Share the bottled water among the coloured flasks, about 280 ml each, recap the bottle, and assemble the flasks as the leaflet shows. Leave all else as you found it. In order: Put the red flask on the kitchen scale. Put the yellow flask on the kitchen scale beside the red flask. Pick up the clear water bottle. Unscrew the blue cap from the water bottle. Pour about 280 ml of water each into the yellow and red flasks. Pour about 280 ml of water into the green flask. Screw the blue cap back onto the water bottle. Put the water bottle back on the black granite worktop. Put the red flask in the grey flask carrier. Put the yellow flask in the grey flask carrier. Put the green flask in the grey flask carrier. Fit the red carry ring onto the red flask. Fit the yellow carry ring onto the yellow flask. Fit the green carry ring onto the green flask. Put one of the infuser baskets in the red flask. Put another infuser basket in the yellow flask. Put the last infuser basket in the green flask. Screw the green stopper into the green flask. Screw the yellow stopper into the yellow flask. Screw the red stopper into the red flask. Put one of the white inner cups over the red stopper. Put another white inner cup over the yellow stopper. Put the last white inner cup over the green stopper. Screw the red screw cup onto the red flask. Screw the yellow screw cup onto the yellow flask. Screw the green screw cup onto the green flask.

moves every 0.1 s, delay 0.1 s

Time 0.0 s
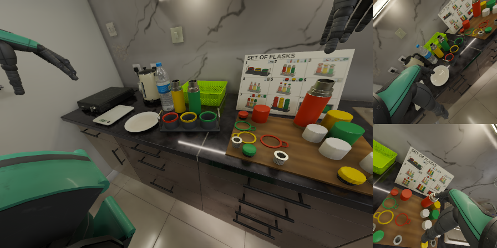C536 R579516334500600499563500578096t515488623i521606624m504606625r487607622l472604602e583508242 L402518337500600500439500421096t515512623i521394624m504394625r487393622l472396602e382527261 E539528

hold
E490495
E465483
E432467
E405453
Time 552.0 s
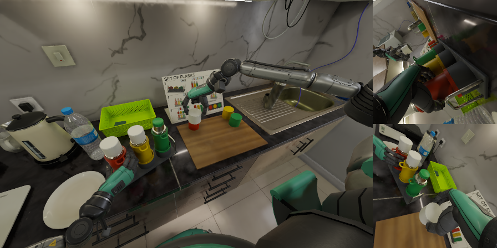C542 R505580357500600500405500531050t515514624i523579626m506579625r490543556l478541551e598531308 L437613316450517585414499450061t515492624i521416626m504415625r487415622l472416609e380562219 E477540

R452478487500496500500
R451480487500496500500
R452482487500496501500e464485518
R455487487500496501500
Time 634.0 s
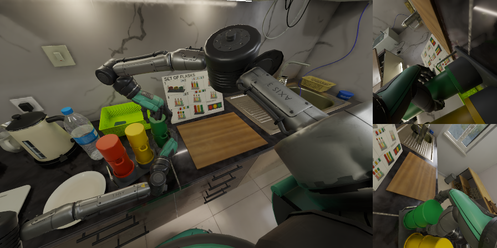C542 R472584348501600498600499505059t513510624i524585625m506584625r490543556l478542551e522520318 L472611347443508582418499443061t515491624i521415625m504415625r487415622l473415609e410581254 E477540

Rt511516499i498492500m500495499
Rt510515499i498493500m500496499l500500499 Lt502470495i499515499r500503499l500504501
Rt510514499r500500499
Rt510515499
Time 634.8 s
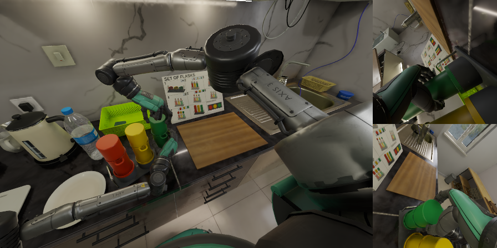C542 R472584348501600498600499505060t513510624i524586625m505584625r490543556l478542550e522520318 L472611347443508582418499443061t515491624i521415625m504415625r487415622l472416609e410581254 E477540

Rt509514499i498493500m500496500
Rt509513499
Ri498494500
hold
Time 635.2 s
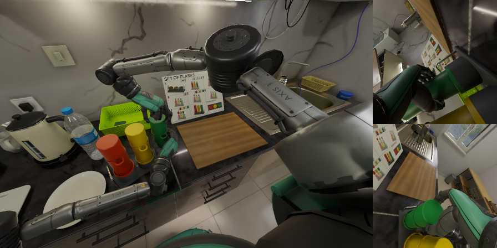C542 R472584348501600498600499505060t513509624i523586625m506584625r490543556l478542550e522520318 L472611347443508582418499443061t515491624i521415625m504415625r487415622l472416609e410581254 E477540

hold
hold
hold
Lm500509499l500504501
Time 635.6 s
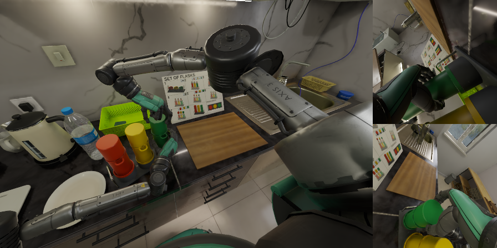C542 R472584348501600498600499505060t513509624i523586625m506584625r490543556l478542550e522520318 L472611347443508582418499443061t515491624i521415625m504415625r487415622l472416609e410581254 E477540

hold
hold
hold
hold
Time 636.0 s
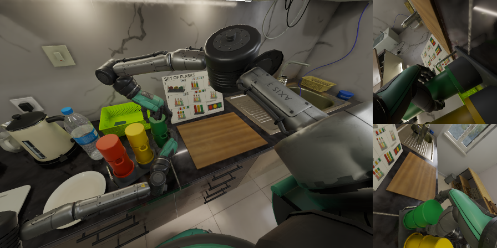C542 R472584348501600498600499505060t513509624i523586625m506584625r490543556l478542550e522520318 L472611347443508582418499443061t515491624i521415625m504415625r487415622l472416609e410581254 E477540

hold
hold
hold
hold
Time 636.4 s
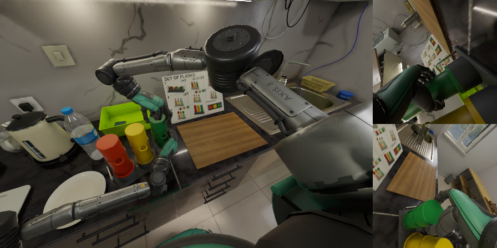C542 R472584348501600498600499505060t513509624i523586625m506584625r490543556l478542550e522520318 L472611347443508582418499443061t515491624i521415625m504415625r487415622l472416609e410581254 E477540

hold
hold
hold
hold
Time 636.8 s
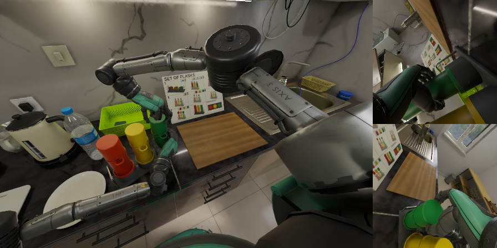C542 R472584348501600498600499505060t513509624i523586625m506584625r490543556l478542550e522520318 L472611347443508582418499443061t515491624i521415625m504415625r487415622l472416609e410581254 E477540

hold
hold
hold
hold
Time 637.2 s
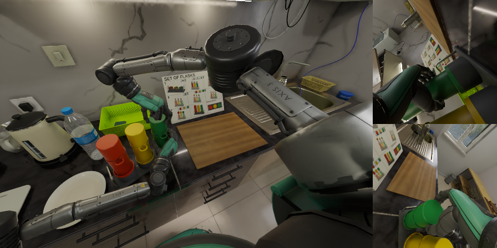C542 R472584348501600498600499505060t513509624i523586625m506584625r490543556l478542550e522520318 L472611347443508582418499443061t515491624i521415625m504415625r487415622l472416609e410581254 E477540

hold
hold
hold
hold
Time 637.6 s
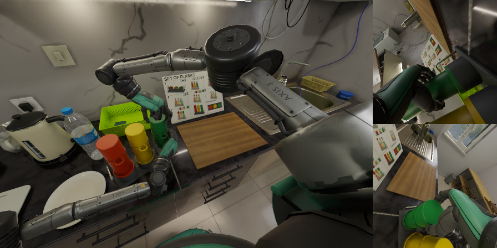C542 R472584348501600498600499505060t513509624i523586625m506584625r490543556l478542550e522520318 L472611347443508582418499443061t515491624i521415625m504415625r487415622l472416609e410581254 E477540

hold
Rt509514499i499493500m499496499
hold
hold
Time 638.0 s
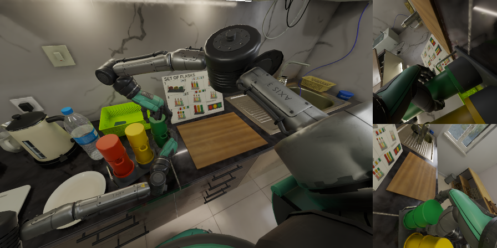C542 R472584348501600498600499505060t513509624i523586625m505584625r490543556l478542550e522520318 L472611347443508582418499443061t515491624i521415625m504415625r487415622l472416609e410581254 E477540

hold
hold
hold
hold
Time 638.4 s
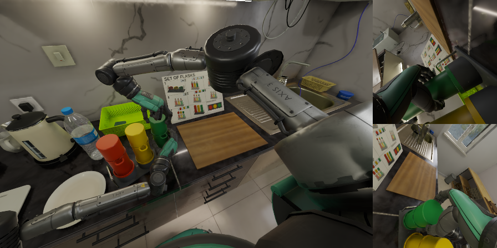C542 R472584348501600498600499505060t513509624i523585625m505584625r490543556l478542550e522520318 L472611347443508582418499443061t515491624i521415625m504415625r487415622l472416609e410581254 E477540

hold
hold
hold
hold
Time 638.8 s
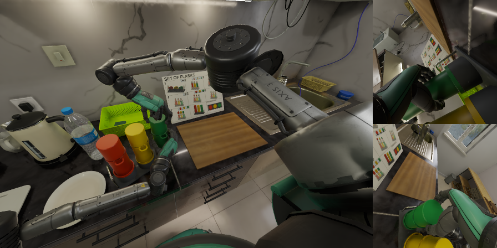C542 R472584348501600498600499505060t513509624i523585625m505584625r490543556l478542550e522520318 L472611347443508582418499443061t515491624i521415625m504415625r487415622l472416609e410581254 E477540

hold
hold
hold
hold
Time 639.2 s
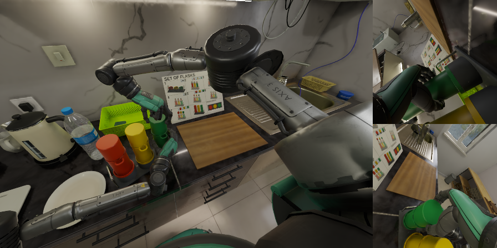C542 R472584348501600498600499505060t513509624i523585625m505584625r490543556l478542550e522520318 L472611347443508582418499443061t515491624i521415625m504415625r487415622l472416609e410581254 E477540

Rt507511500i498494500m500497500 Lt502477497i500511499m500507499r501503500l501502500
R501499502t502504500i499498500m500499500e500495498 L501499498t501492500i500504500m500502500r500501500l500501500
Rt500499500i500501500m500501500 Lt500501500i500499500m500499500r500499500l500499500
Rt501499500i500502500m500501500 Lt500501500i500499500m500499500r500499500
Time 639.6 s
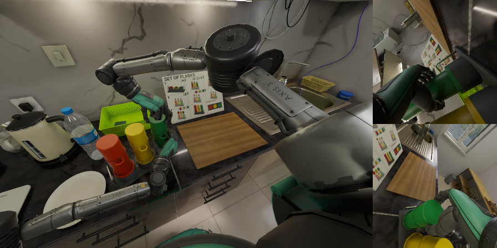C542 R472584348501600498600499505061t512508624i523586625m505584625r490543556l478542550e522519317 L472611347443508582418499443062t515492625i521415625m504414625r487414622l473415609e410581253 E477540

Rt502499500i500502500m500502500 Lt500502500i500498500m500498500r500498500
R500498501t502498500i500503500m500503500 Lt500502500i500498500m500498500r500497500
R500491501t502494500i500506500m500506500r500499501l500499501e500494498 Lt500507499i500495500m500495500r500494500l500494499
R500482501t502493500i500505500m501506500r500499502l500499503e500488496 L501500499t500506500i500494500m500494500l500493499
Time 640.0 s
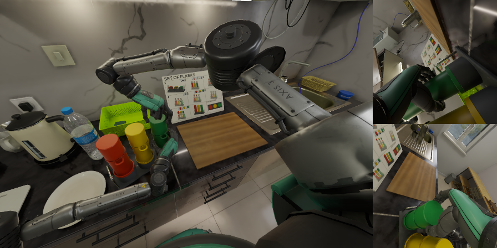C542 R472583348501600498600499504067t513506624i523588625m505586625r490543556l478542550e522518317 L472610347442508581418499442068t515495625i521412625m504412625r487412622l473414609e410581253 E477540

R500471500t502495500m501505500r500498506l501497504e501483494 L505500492t500504500i500497500m500497500r500497500l500495499
R500464500t501499500r500499504l501498506e501482493 L511500484t500500501
R500467500r500498504l501499503e499482492 L519500473t500499500l500499500
R500476500r500498504l500500502e498485492 L525499464t500499500
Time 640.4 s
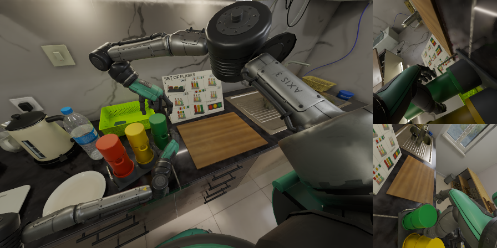C542 R472570349500600498600500504077t515500624i523593625m506592625r490541561l479539556e522510314 L475611342442508581418499442076t515499625i521408625m504408625r487408622l473408608e411583252 E477540

R500488500l500500502e500492495 L525500458
Rr500500502e500497498 L522500459
Rr500500502 L516500467
Rr500501501l501500502 L511499477
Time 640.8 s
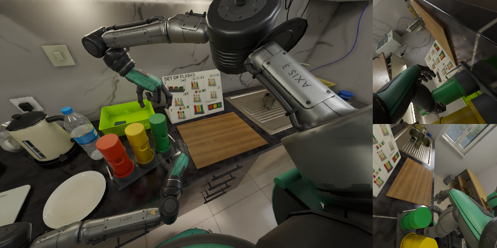C542 R472566349501600498600500504076t515501624i523593625m506592625r490539564l478539558e521508313 L486611325443508581418499442076t515499625i521408625m504408625r487408622l473407608e414588249 E477540

Rr500501501 L505500488
Rr500501501
L500500500
hold
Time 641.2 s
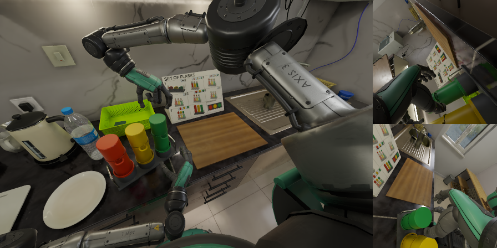C542 R472566349501600498600499504076t515501624i523593625m506592625r490540566l479539559e521508313 L487611321442508581418499442076t515499625i521408625m504408625r487408622l473407608e415590248 E477540

hold
hold
hold
hold
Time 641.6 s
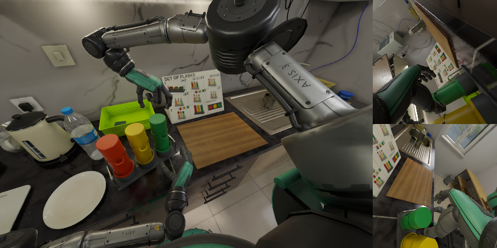C542 R472566349501600498600499504076t515501624i523593625m506592625r490540566l479539560e521508313 L487611321442508581418499442076t515499625i521408625m504408625r487408622l473407608e415590248 E477540

hold
hold
hold
hold
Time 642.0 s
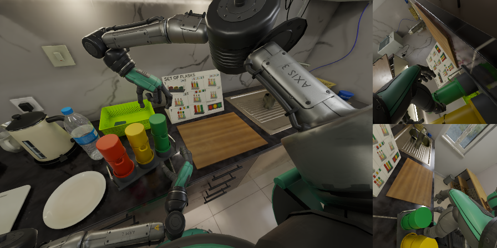C542 R472566349501600498600499504076t515501624i523593625m506592625r490540566l479539560e521508313 L487611321442508581418499442076t515499625i521408625m504408625r487408622l473407608e415590248 E477540

hold
hold
hold
hold
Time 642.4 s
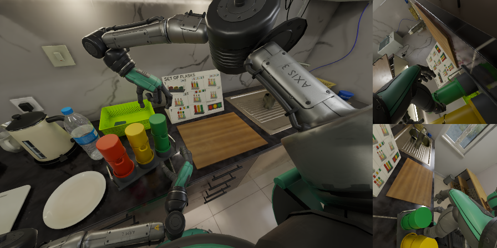C542 R472566349501600498600500504076t515501624i523593625m506592625r490540566l479539560e521508313 L487611321442508581418499442076t515499625i521408625m504408625r487408622l473407608e415590248 E477540

hold
hold
hold
hold
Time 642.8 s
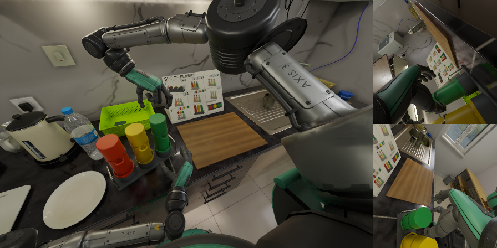C542 R472566349501600498600500504076t515501624i523593625m506592625r490540566l479539560e521508313 L487611321442508581418499442076t515499625i521408625m504408625r487408622l473407608e415590248 E477540

hold
hold
hold
hold
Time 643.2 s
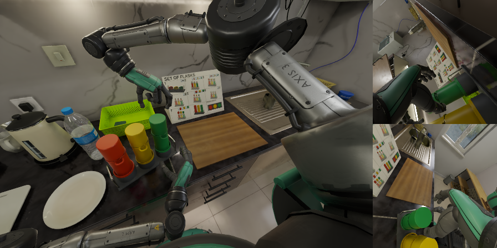C542 R472566349501600498600500504076t515501624i523593625m506592625r490540566l479539560e521508313 L487611321442508581418499442076t515499625i521408625m504408625r487408622l473407608e415590248 E477540

hold
hold
hold
hold
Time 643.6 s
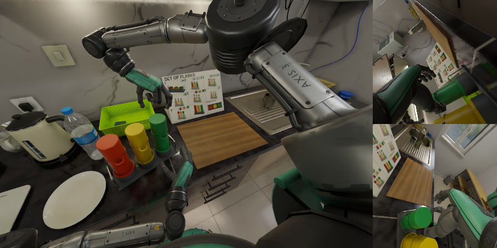C542 R472566349501600498600499504076t515501624i523593625m506592625r490540566l479539560e521508313 L487611321442508581418499442076t515499625i521408625m504408625r487408622l473407608e415590248 E477540

hold
hold
hold
hold
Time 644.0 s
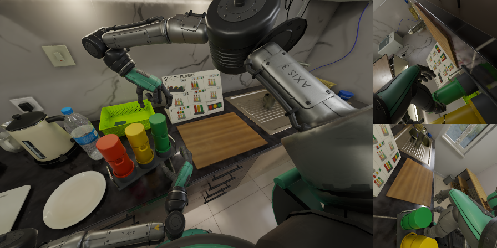C542 R472566349501600498600499504076t515501624i523593625m506592625r490540566l479539560e521508313 L487611321442508581418499442076t515499625i521408625m504408625r487408622l473407608e415590248 E477540

hold
hold
hold
hold
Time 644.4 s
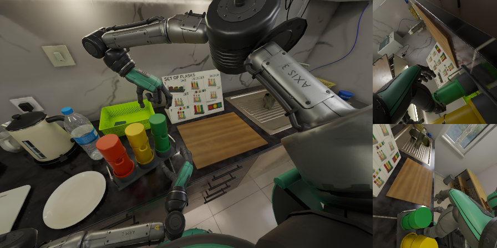C542 R472566349501600498600500504076t515501624i523593625m506592625r490540566l479539560e521508313 L487611321442508581418499442076t515499625i521408625m504408625r487408622l473407608e415590248 E477540

hold
hold
hold
hold
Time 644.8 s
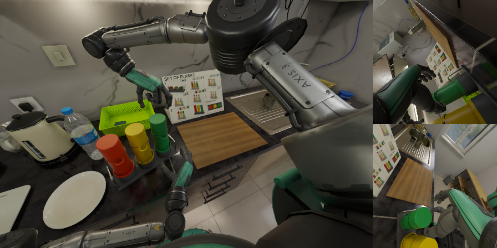C542 R472566349501600498600499504076t515501624i523593625m506592625r490540566l479539560e521508313 L487611321442508581418499442076t515499625i521408625m504408625r487408622l473407608e415590248 E477540

done
